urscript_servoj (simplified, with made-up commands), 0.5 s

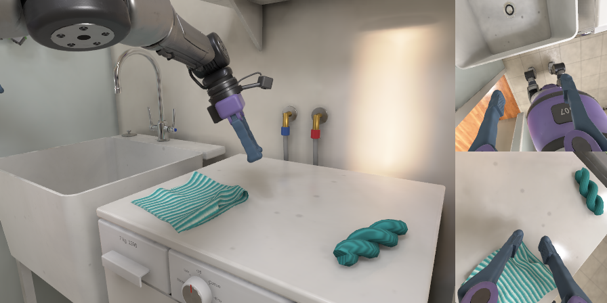R joints 103 45 -113 67 -101 77 84, 641 -472 117, 21 -37 -91, -87 -50 0, 30. L joints 116 30 -91 112 -65 93 -97, 375 93 252, 0 0 -100, 0 -100 0, 100. Torso joints 219. Camera 107 -800 273, 78 58 -24, 59 -81 -2
right: servoj([1.7969, 0.7881, -1.9807, 1.1760, -1.7665, 1.3409, 1.4742])
right: rq_move(178)
left: servoj([2.0226, 0.5206, -1.5798, 1.9534, -1.1262, 1.6231, -1.6990])
left: rq_move(0)
set_torso([0.219])

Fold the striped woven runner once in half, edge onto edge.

right: servoj([1.7470, 0.7060, -1.9817, 1.1078, -1.7537, 1.4270, 1.7494])
right: rq_move(127)
